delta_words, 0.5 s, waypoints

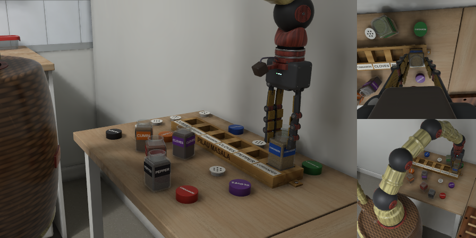R 244 315 848, 1 100 0, 50 0 -86, 45. Base. Camera 416, 0 31 95, 100 -1 0

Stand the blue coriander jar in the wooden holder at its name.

R left 1 down 16 tipaway 0 close 5 B500500500
